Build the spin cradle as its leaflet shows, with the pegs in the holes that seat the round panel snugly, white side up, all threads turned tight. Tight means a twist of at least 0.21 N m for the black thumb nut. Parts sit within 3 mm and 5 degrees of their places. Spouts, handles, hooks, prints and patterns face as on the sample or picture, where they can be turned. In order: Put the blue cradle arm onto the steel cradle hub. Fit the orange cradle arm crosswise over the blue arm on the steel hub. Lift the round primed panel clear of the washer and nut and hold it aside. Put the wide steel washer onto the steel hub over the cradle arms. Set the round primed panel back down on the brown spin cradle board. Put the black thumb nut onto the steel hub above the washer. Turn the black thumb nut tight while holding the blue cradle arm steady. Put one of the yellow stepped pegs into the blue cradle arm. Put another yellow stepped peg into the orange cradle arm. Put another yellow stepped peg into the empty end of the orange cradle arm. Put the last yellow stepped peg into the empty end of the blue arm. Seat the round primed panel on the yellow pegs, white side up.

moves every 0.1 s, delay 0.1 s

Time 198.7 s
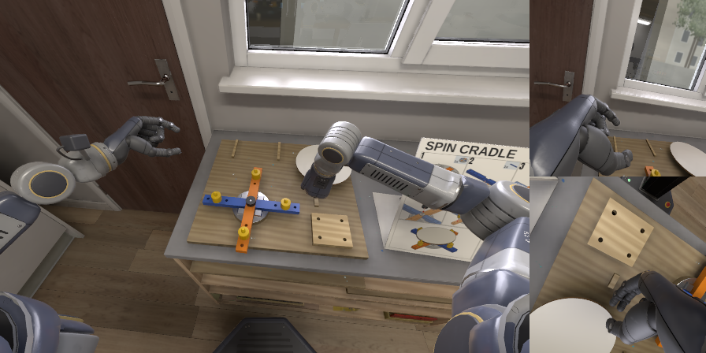C550 R547624351514562577479578441018t515530625i524563625m506563625r490540566l479539559e608577292 L450580347577553536518536408027t515482624i515424626m506456574r490460566l478460559e379577236 E500550

R516519500503491495500
R510514500502494497500
R505508500
hold
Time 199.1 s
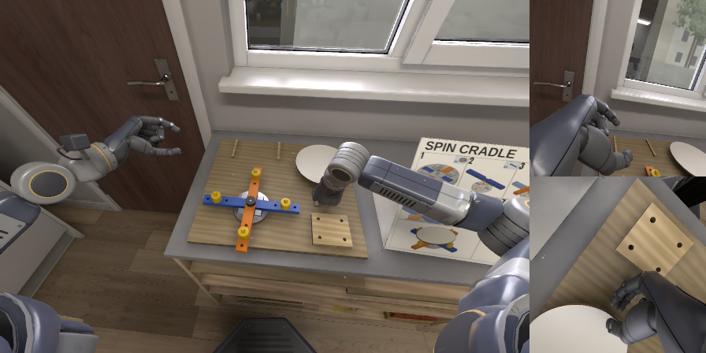C550 R555633352507557582495582443018t515530625i524563625m506563625r490540566l479539559e612580285 L450580347577553536518536408027t515482624i515424626m506456574r490460566l478460559e379577236 E500550

hold
hold
R500502502
R501504505e498498504
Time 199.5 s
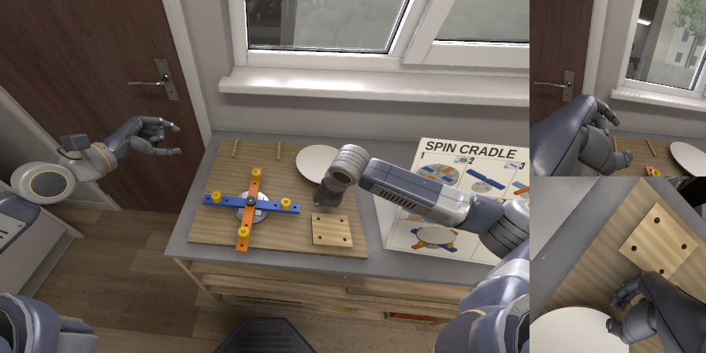C550 R555634352507557582495582443018t515530625i524563625m506563625r490540566l479539559e612580286 L450580347577553536518536408027t515482624i515424626m506456574r490460566l478460559e379577236 E500550

R501505508
R501505510
R501503511
R501501511
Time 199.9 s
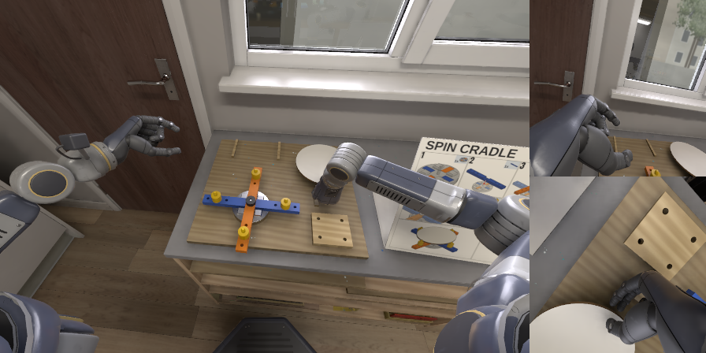C550 R555635357507557582495582443018t515530625i524563625m506563625r490540566l479539559e611579287 L450580347577553536518536408027t515482624i515424626m506456574r490460566l478460559e379577236 E500550

R501500509
R501499507t500505500i500496500m500496500
R501499503504500499500t500506500i500495500m500495500
R501500499508500499500i500495500m500495500
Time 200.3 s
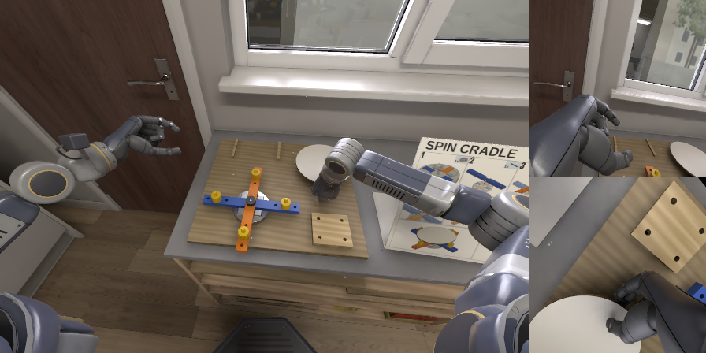C550 R555635360508556582495583444014t515532625i524561626m506561625r490540566l479539559e610579289 L450580347577553536518536408027t515482624i515424626m506456574r490460566l478460559e379577236 E500550

R501499498510500499500t500505500i500494500m500495500
R501498498511500499500t500505500i500494500m500495500
R500498497513500499500t500501500m500499500
R500497497515500499500t501511496i499495498m500496498r500500499l500500499
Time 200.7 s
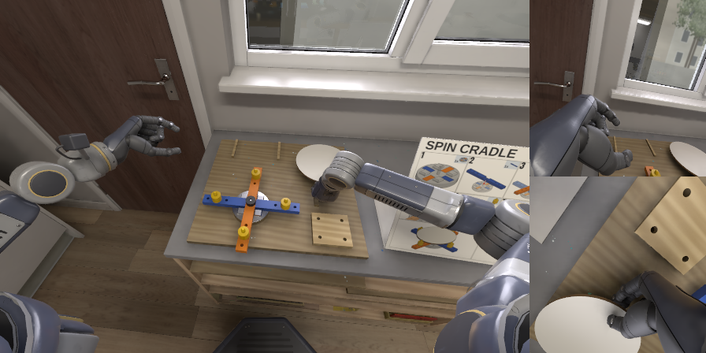C550 R555635360509543590496590457005t515536625i524556626m506556626r490540566l479539559e611581286 L450580347577553536518536408027t515482624i515424626m506456574r490460566l478460559e379577236 E500550

R500495498516500499500t502522490i498491495m500491494r500500497l501500497
R500494498517500499500t504530485i497487493m499487492
R500493498517500498500t503527487r500500497
R500492498517500498500i497486494m499487494r500500497l501500498
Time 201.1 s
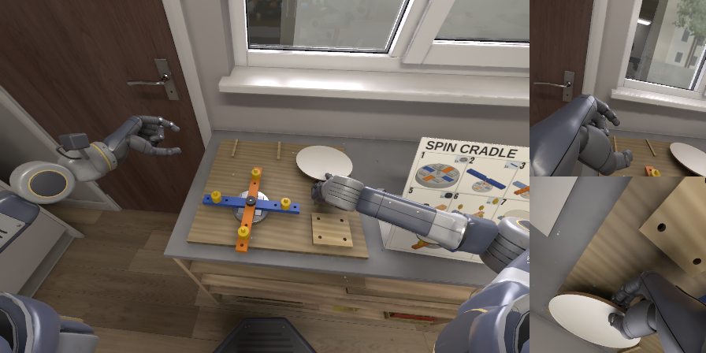C550 R555632360509519598498598481000t515540624i524555625m506555624r490540563l479539557e613586280 L450580347577553536518536408027t515482624i515424626m506456574r490460566l478460559e379577236 E500550

R501492499517500498500t503527487l501500498
R500492499516500499500i496487495m500489495r500500497l500500498
R500495499510500499500t504529486i496489495r500500497l500500498
hold
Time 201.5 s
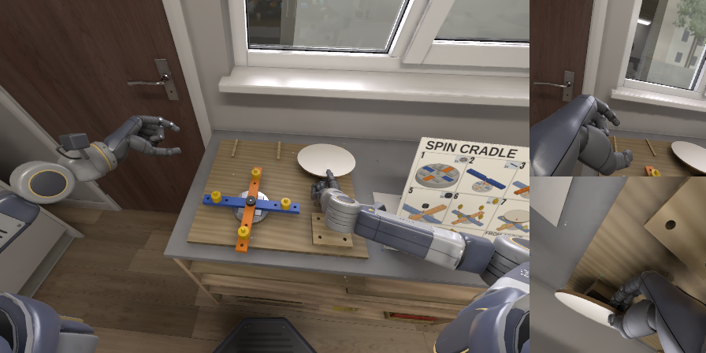C550 R555628360510496599500600504000t515538624i524553624m507554624r490540560l479539555e614592275 L450580347577553536518536408027t515482624i515424626m506456574r490460566l478460559e379577236 E500550

R501499499r500501498l500501498
hold
R500497499501499500500
R497488496501498500500r499501499l500501499
